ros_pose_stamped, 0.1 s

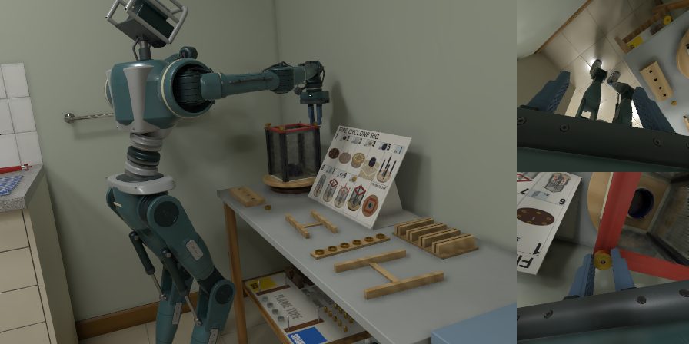R 628 -208 1028, 1 0 -100, -13 99 -1, 23. L 363 259 1132, 0 0 -100, 34 -94 0, 88. Base. Camera -680 -1391 1251, 62 75 -23, 75 -65 -8
right_pose: {position: {x: 0.6278, y: -0.2083, z: 1.0279}, orientation: {x: -0.068, y: 0.998, z: -0.002, w: 0.003}}
right_gripper: {position: 0.0234}
left_pose: {position: {x: 0.3631, y: 0.2594, z: 1.1317}, orientation: {x: -0.985, y: -0.170, z: -0.002, w: 0.001}}
left_gripper: {position: 0.0875}
base: {forward: 0.0000, left: 0.0000, turn_left: 0.000}

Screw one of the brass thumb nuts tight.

right_pose: {position: {x: 0.6281, y: -0.2086, z: 1.0277}, orientation: {x: -0.068, y: 0.998, z: -0.002, w: 0.003}}
right_gripper: {position: 0.0000}
left_pose: {position: {x: 0.3839, y: 0.2264, z: 1.1237}, orientation: {x: -0.968, y: -0.251, z: -0.002, w: 0.001}}
left_gripper: {position: 0.0796}
base: {forward: 0.0000, left: -0.0002, turn_left: 0.000}
